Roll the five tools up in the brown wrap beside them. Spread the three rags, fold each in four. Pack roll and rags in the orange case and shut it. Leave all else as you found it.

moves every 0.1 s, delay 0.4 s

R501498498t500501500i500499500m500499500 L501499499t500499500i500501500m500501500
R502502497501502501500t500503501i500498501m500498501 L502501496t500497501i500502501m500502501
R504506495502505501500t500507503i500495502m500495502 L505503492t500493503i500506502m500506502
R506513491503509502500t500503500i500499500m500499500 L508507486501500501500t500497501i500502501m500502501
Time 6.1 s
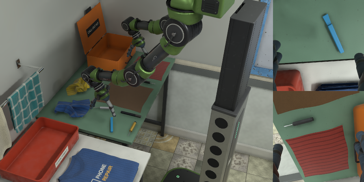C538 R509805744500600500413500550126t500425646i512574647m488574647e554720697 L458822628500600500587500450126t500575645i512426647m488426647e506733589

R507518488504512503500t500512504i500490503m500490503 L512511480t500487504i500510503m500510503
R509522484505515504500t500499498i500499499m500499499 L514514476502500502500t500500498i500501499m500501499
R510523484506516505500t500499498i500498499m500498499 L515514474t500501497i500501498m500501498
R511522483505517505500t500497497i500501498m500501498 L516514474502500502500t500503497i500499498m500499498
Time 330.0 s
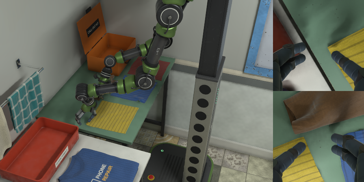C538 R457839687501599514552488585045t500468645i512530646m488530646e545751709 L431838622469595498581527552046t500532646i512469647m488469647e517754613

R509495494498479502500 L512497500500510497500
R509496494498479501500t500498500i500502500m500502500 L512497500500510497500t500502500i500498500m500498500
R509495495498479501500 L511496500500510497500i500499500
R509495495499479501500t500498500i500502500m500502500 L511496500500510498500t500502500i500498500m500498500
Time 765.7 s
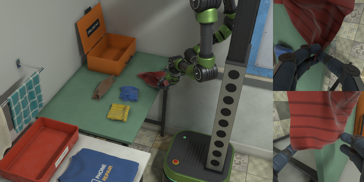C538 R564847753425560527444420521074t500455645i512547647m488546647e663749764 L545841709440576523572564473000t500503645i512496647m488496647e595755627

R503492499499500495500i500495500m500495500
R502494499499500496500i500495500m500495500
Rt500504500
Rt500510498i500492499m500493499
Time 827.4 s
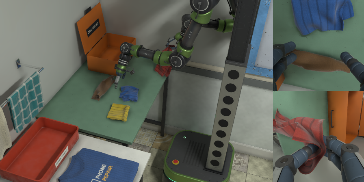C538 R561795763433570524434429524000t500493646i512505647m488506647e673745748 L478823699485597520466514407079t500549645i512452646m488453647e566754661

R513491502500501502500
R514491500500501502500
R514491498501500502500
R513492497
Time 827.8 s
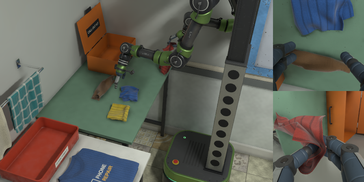C538 R563793766432569525435427524000t500493646i512505647m488506647e676743744 L478823699485597520466514407079t500549645i512452646m488453647e565754661

R510494497
R505497499500500501500
R502499499
hold
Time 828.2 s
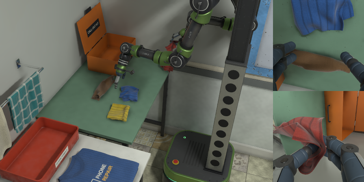C538 R567790766431568525437426524000t500493646i512505647m488506647e680740742 L478823699485597520466514407079t500549645i512452646m488453647e565754661

hold
hold
hold
hold
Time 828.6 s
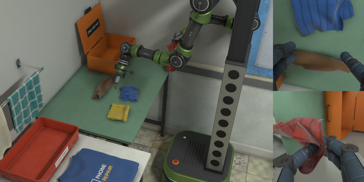C538 R570789766430567525438426524000t500493646i512505647m488506647e683738742 L478823699485597520466514407079t500549645i512452646m488453647e565754661

hold
hold
hold
hold
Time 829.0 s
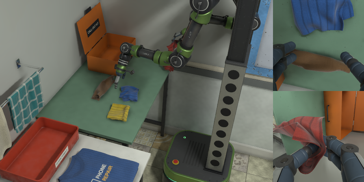C538 R570789766430567525438426524000t500493646i512505647m488506647e683738742 L478823699485597520466514407079t500549645i512452646m488453647e565754661

hold
hold
hold
hold
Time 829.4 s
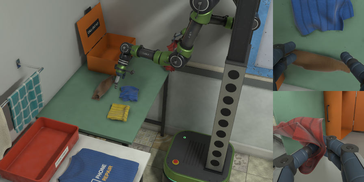C538 R570789766430567525438426524000t500493646i512505647m488506647e683738742 L478823699485597520466514407079t500549645i512452646m488453647e565754661

hold
hold
hold
hold
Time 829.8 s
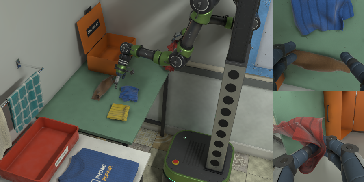C538 R570789766430567525438426524000t500493646i512505647m488506647e683738742 L478823699485597520466514407079t500549645i512452646m488453647e565754661

hold
hold
hold
hold
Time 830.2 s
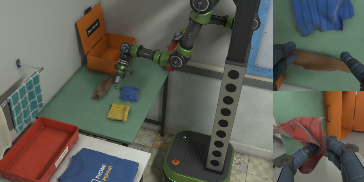C538 R570789766430567525438426524000t500493646i512505647m488506647e683738742 L478823699485597520466514407079t500549645i512452646m488453647e565754661

hold
hold
hold
hold
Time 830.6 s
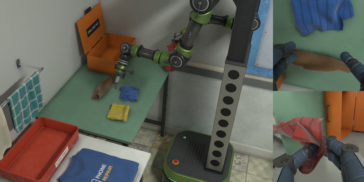C538 R570789766430567525438426524000t500493646i512505647m488506647e683738742 L478823699485597520466514407079t500549645i512452646m488453647e565754661

hold
hold
hold
hold
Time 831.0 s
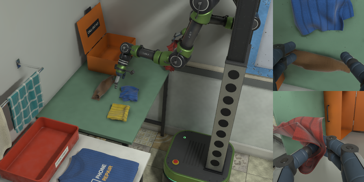C538 R570789766430567525438426524000t500493646i512505647m488506647e683738742 L478823699485597520466514407079t500549645i512452646m488453647e565754661

R504500500500504498500
R508500500499507496500
R510499500498510495500
R511499501498511495500
R511500501498512495500
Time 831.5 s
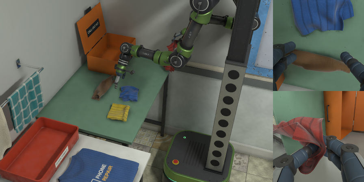C538 R570789766430567525438426524000t500493646i512505647m488506647e683738742 L478823699485597520466514407079t500549645i512452646m488453647e565754661

R511501501498511495500
R510501501497511495500
R508501501497511496500
R507503501497511496500
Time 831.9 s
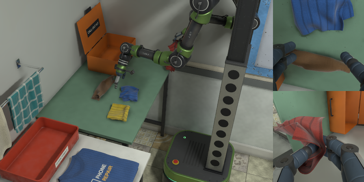C538 R573789766437571531437429532000t500493646i512505647m488506647e683738746 L478823699485597520466514407079t500549645i512452646m488453647e565754661

R506506501498511497500
R506510501498511497500
R506514501498511497500
R505517501498510498500
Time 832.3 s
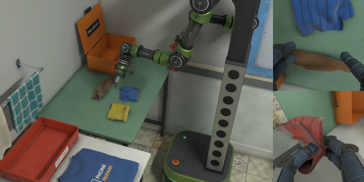C538 R576789767446575537438434543000t500493646i512505647m488506647e681739747 L478823699485597520466514407079t500549645i512452646m488453647e565754661

R504517500498508498500
R501513500
R497509501
R491507502499500499500
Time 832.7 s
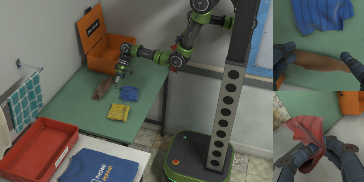C538 R578793767454578542442438553000t500493646i512505647m488506647e680741748 L478823699485597520466514407079t500549645i512452646m488453647e565754661

R486506503499499499500
R481505504499498499500
R480504505500498500500
R480503505500497500500
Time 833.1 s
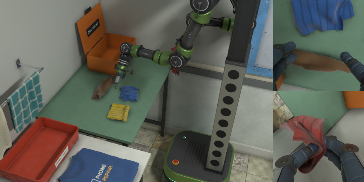C538 R578798768459580543445440558000t500493646i512505647m488506647e677743747 L478823699485597520466514407079t500549645i512452646m488453647e565754661

R482504504500496500500
R483503504499495500500
R483503503499493499500
R482503503499492499500
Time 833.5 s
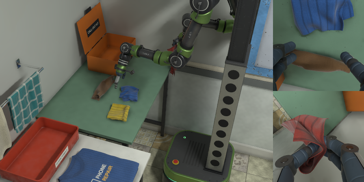C538 R572800769458581542443441557000t500493646i512505647m488506647e671746746 L478823699485597520466514407079t500549645i512452646m488453647e565754661

R483504503500491499500
R483504504500491500500
R484504504500491500500
R484504504499492499500
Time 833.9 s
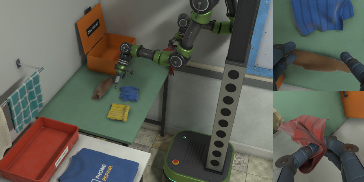C538 R565801771456581538439442553000t500493646i512505647m488506647e663750745 L478823699485597520466514407079t500549645i512452646m488453647e566754661

R484505503499492499500
R484506503499492499500
R484507503500493499500
R485508504500493499500
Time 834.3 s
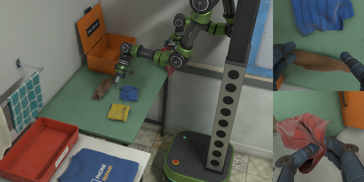C538 R559803772453582533433442547000t500493646i512505647m488506647e658752744 L478823699485597520466514407079t500549645i512452646m488453647e566754661

R485508504500493499500
R486508504499494499500
R487508504499495499500
R487508504499495499500
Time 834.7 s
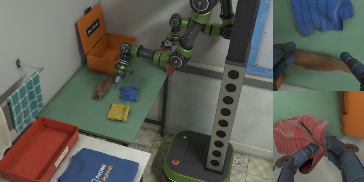C538 R553805774451583528428444541000t500493646i512505647m488506647e651754745 L478823699485597520466514407079t500549645i512452646m488453647e566754661

R487508505500496499500
R486509505500496498500
R485510505499497498500
R485510505499497498500
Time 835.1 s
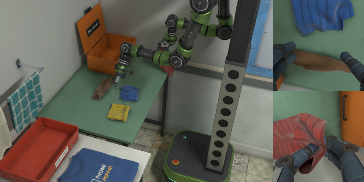C538 R548808775451584524425445536000t500493646i512505647m488506647e645756746 L478823699485597520466514407079t500549645i512452646m488453647e566754661

R487510505499497498500
R489509504500497498500
R491508503500498498500
R494507502
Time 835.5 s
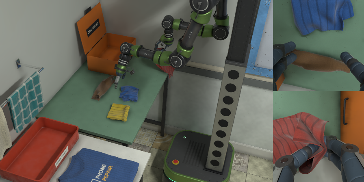C538 R542812777451585520422447533000t500493646i512505647m488506647e639757747 L478823699485597520466514407079t500549645i512452646m488453647e566754661

R497507501499499499500
R502506500
R505505498
R510505496
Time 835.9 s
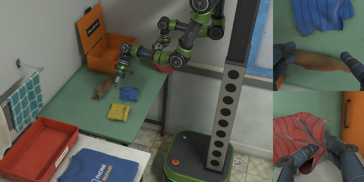C538 R538816779453586518419449530000t500493646i512505647m488506647e633757749 L478823699485597520466514407079t500549645i512452646m488453647e566754661

R512504495
hold
R505501498
hold
